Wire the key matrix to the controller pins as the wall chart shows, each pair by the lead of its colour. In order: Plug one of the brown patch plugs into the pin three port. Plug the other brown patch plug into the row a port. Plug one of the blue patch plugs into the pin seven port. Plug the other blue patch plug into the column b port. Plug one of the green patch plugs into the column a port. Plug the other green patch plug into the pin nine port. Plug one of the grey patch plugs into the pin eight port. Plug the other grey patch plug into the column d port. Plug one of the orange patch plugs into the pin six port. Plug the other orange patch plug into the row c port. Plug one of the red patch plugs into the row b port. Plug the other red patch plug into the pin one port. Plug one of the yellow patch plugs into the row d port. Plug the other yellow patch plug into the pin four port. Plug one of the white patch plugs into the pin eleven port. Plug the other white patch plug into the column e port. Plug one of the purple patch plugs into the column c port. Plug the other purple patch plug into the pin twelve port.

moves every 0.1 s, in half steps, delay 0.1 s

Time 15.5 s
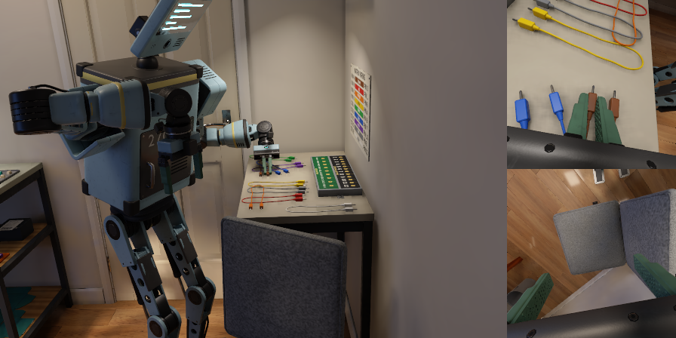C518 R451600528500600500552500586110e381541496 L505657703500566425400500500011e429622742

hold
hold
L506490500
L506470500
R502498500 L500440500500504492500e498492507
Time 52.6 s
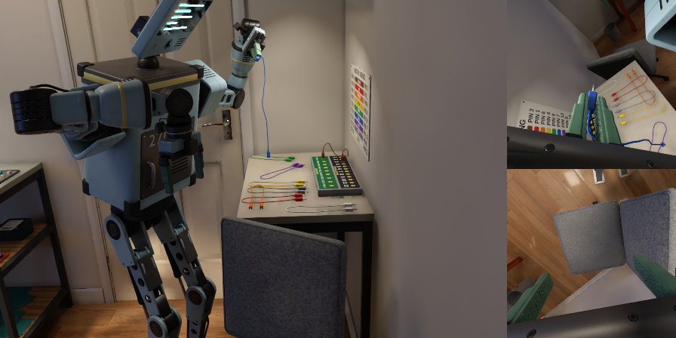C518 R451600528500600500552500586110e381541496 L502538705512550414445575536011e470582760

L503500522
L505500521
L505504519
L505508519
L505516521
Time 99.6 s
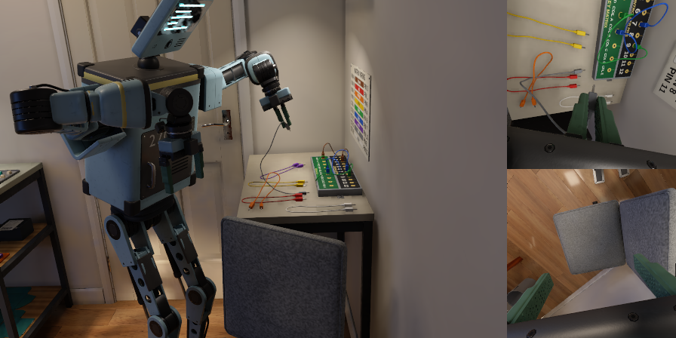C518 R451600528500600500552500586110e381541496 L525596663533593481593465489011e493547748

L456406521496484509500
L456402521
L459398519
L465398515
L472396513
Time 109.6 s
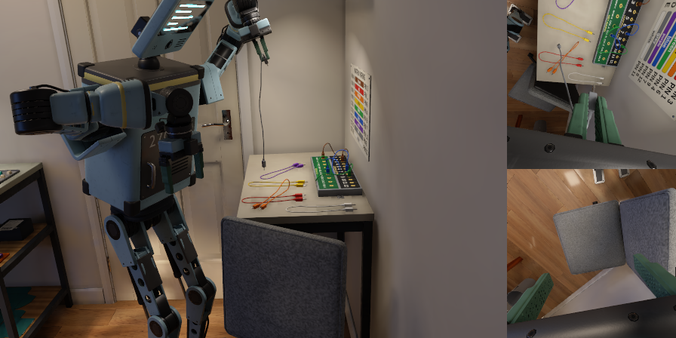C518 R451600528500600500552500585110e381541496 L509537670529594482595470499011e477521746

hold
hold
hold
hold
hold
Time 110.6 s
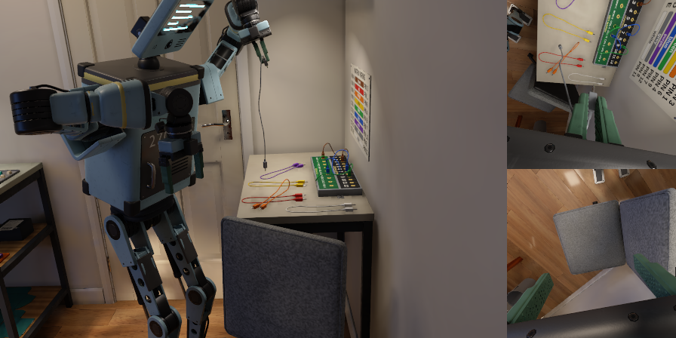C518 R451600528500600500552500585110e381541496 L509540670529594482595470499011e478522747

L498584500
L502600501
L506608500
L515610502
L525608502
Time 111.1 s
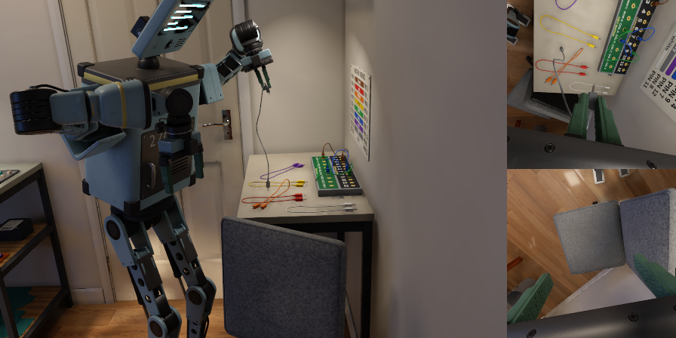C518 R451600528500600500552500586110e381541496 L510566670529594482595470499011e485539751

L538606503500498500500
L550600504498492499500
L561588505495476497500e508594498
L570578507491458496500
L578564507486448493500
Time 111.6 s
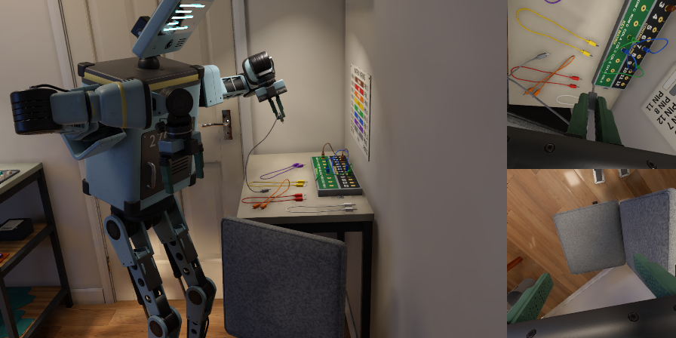C518 R452600528500600500552500585110e381541496 L523594671532593482595470512011e492568751

L582552508483444492500
L584542508483444492500
L582534506482446492500
L574526506481450490500e506390499
L566520506482458492500e509374487
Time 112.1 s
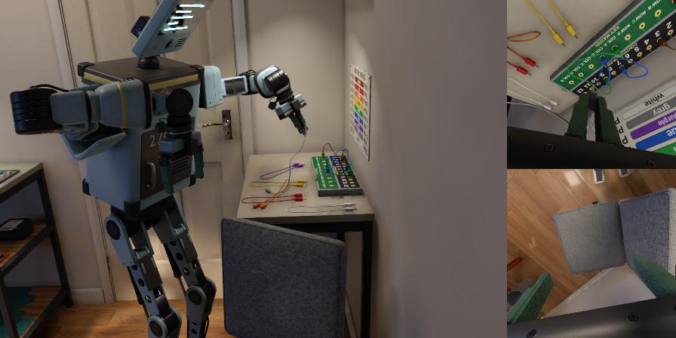C518 R452600528500600500552500585110e381541496 L544607673545588488574470561011e492568751

L563516503482462492500
L574518500479456491500
L587528503475450490500
L592532504470450489500
L592538504470450487500
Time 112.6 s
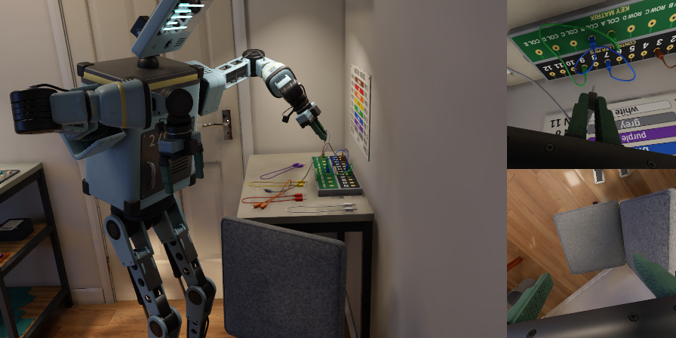C518 R451600528500600500552500586110e381541496 L564615675556582493538481590011e498545744

L585552503472454487500
L575570502472460488500
L554580501482474492500
L532582498491490496500e537520451
L516570496e528518462
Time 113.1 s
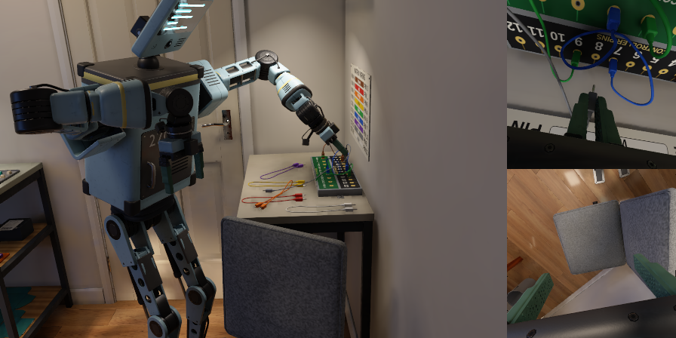C518 R452600528500600500552500585110e381541496 L583633677565576498504499600011e509547730

L503552497e517524479
L501528498
hold
hold
hold
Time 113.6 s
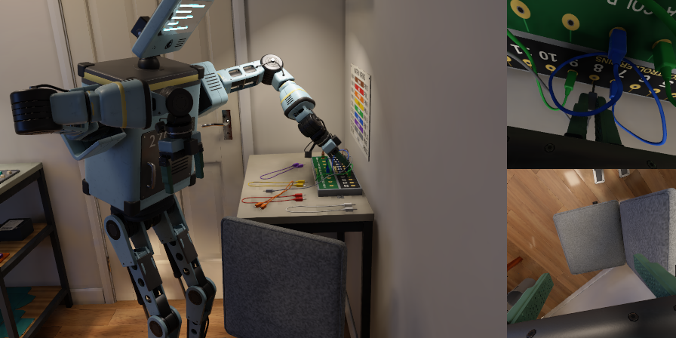C518 R451600528500600500552500585110e381541496 L584643676566575497504500600011e514551725

hold
L500506498
L498510499
L498512499
L500512500
L500512500
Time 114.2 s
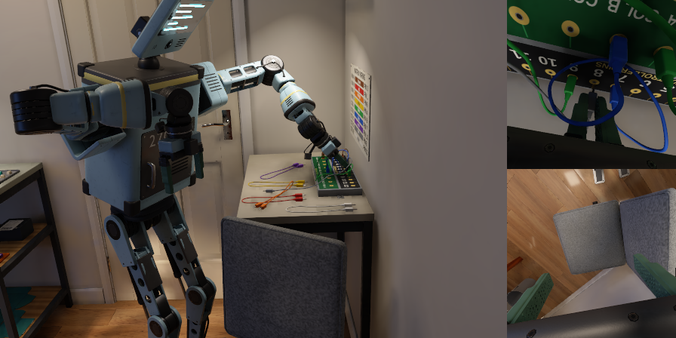C518 R451600528500600500552500585110e381541496 L584645676566575498504500600011e514552724

L500512500
L500512500
L500510500
L500508500
hold
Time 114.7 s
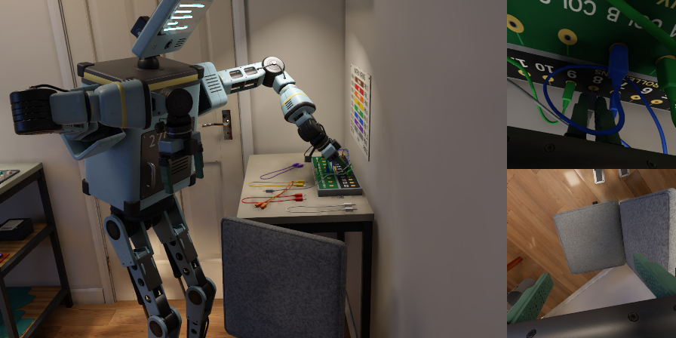C518 R451600528500600500552500586110e381541496 L584647676566575498504500600011e515554723

hold
L500510502500500502500
L500520502
L500524502501500504500
L500528502500500506500e510500481
L499530502500500506500e511496477
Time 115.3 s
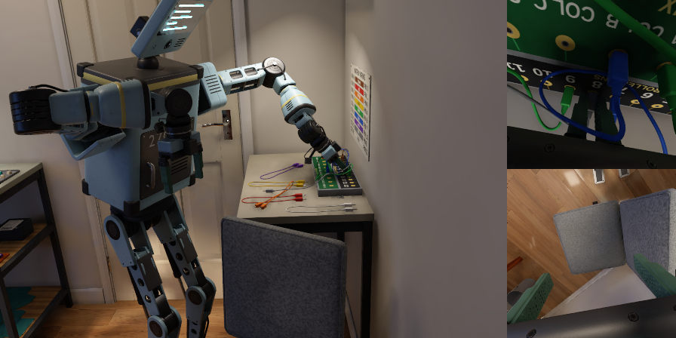C518 R451600528500600500552500586110e381541496 L584649676566575498504500600011e516554722

L499538504500500508500e512502474
L499540504
L499538504
L499530502502500508500
L500520502501502506500
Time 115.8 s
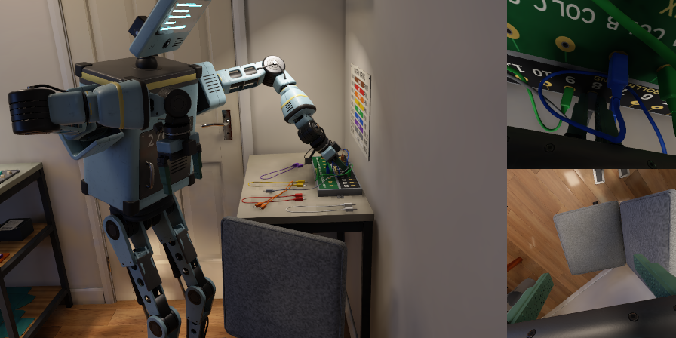C518 R450600528500600500552500586110e381541496 L584649676566575498503500600011e517553720

L500508502501502504500
L500500502
L500498500500500502500
hold
hold
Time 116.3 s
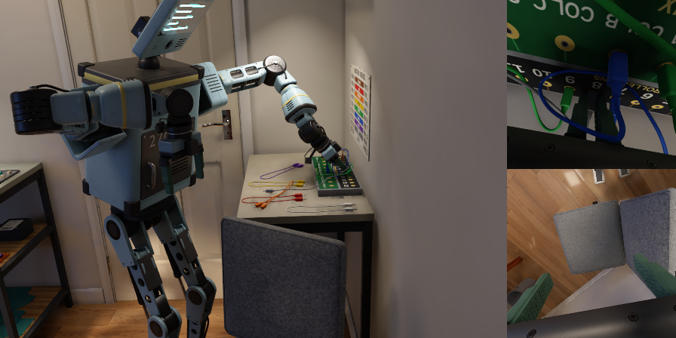C518 R452600528500600500552500585110e381541496 L584649676565576498504500600011e516552720

hold
L500498500500500498511
hold
L500498500500500500500
hold
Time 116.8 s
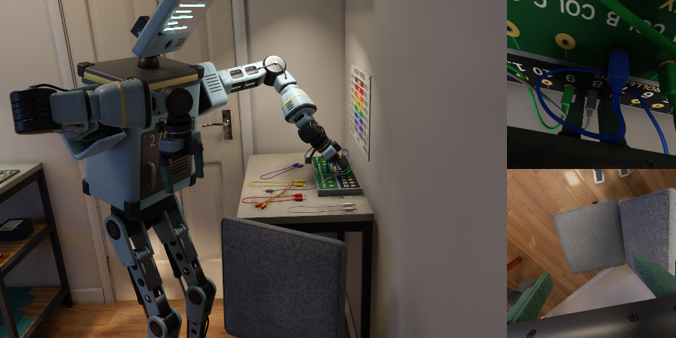C518 R451599528500600500552500585110e381541496 L584649676566575497504500600022e516552721

L498500500
L488486503
L476466502500500502500
L461446500502500510500
L445436495507500521500
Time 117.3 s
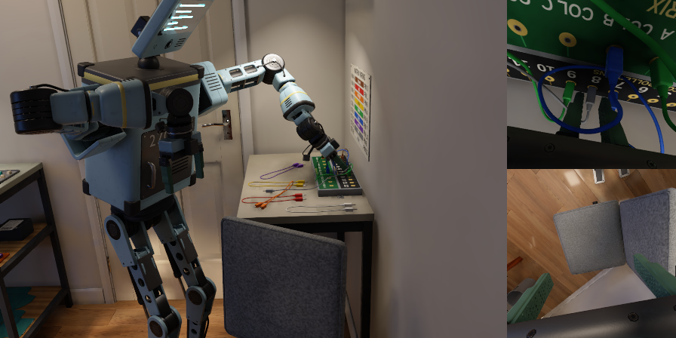C518 R452600528500600500552500586110e381541496 L582645676565576497504500600022e514550723

L435440488510502532500e482436501
L431448480513502542500e487454497
L423460472513504550500e496476493
L413468464513506559500e508476473
L407482460514506564500e520478449
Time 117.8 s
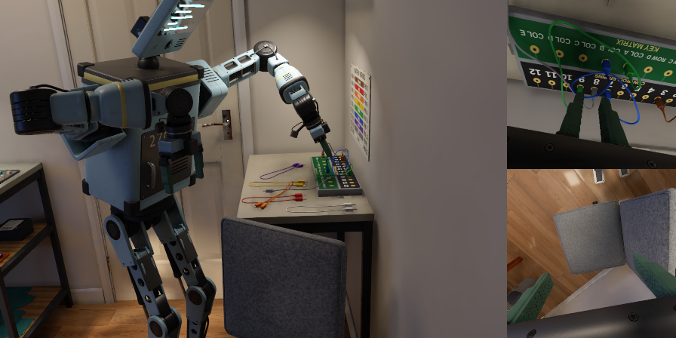C518 R451600528500600500552500586110e381541496 L564630671538593503507493600022e510537725

Re500502500 L406494456512506565500e526490440
L406510456510506565500e533510434
L408518455508506566500
L407538460508506566500
L412544462506506563500
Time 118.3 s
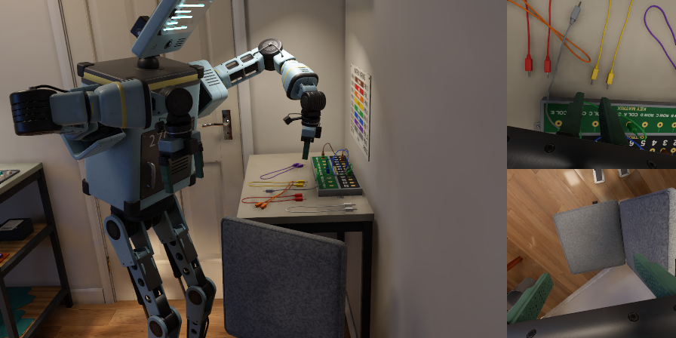C518 R451600528500600500552500585110e381542496 L539629660479597513518491598022e517537710

L418552471504504557500
L427558481502502549500
L442556492501502537500
L461546500502500522500
L477528500501500510500
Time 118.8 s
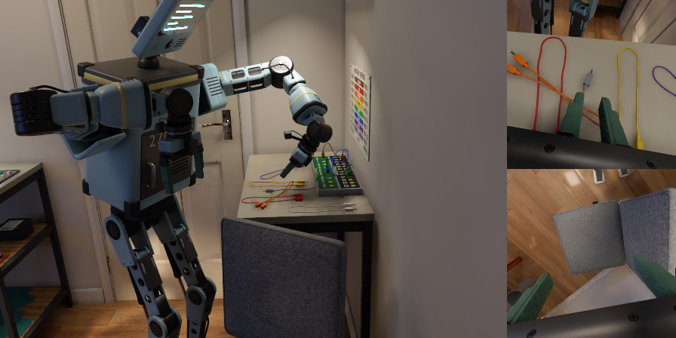C518 R451600528500600500552500586110e381542496 L518643653436575517525499597022e524553696

L492512500
hold
hold
L483510504500506500500
L467518508500514500500
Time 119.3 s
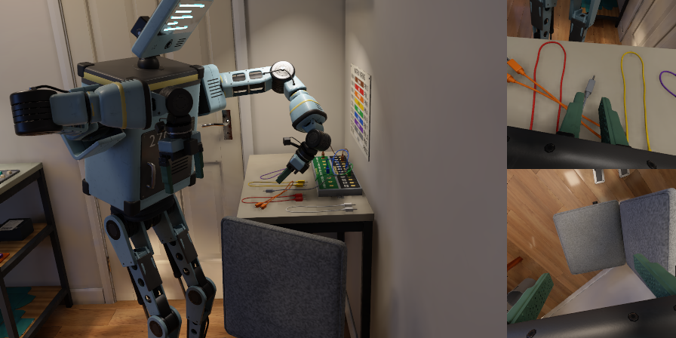C518 R451600528500600500552500586110e381542496 L515647653433572517525500597022e525556694

L463526509500516500500
L465530509500516500500e502500475
L475532506500512500500e501494465
L488530503500506498500e501494463
L494524501e501498471
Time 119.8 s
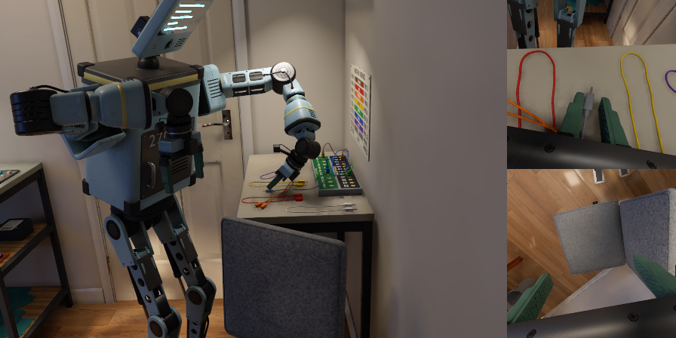C518 R451600528500600500552500585110e381542496 L506654655435572526537500593022e525556689

L498516500e501500479
L500508500e500500485
L500506500e500500492
L500506500500500500500
L500506500500500500478
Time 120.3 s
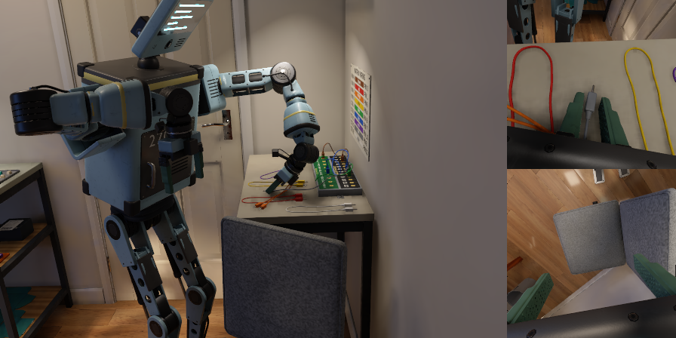C518 R451600528500600500552500586110e381542496 L506657655436572527538500592022e525556684

hold
hold
hold
hold
hold
L500486502499500494500e498486517
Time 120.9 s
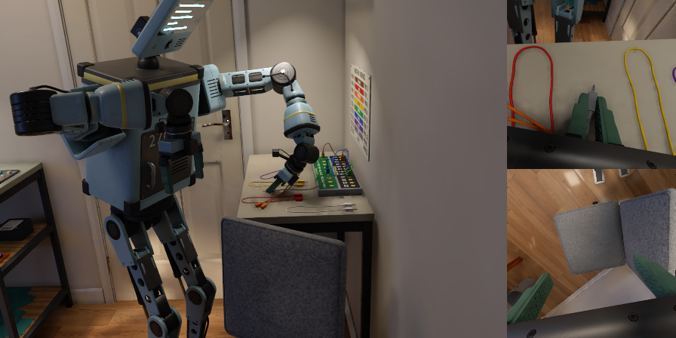C518 R451600528500600500552500586110e381542496 L506657655436572527538500592011e525556683

L505464503499500486500e495470538
L519450501497496466500e490446558
L536448503497494447500e482428560
L561450503494492436500e476428560
L582452504490490428500e472440561
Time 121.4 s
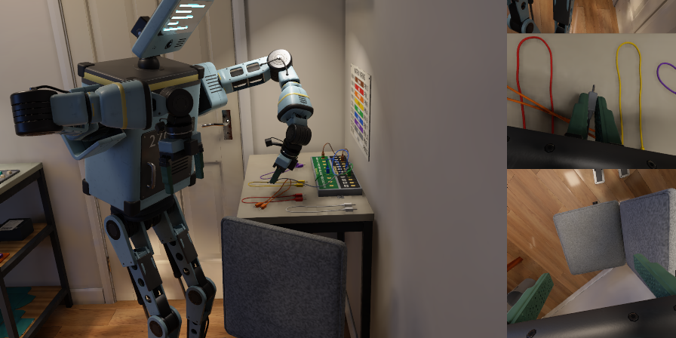C518 R451600528500600500552500586110e381542496 L512646656461589524534490594011e523545694

L594460505489488431500e475458556
L604462503485488434500e477468541
L612466501484488436500e481472530
L614470500482490437500e486484524
L614480502480490439500e493504529
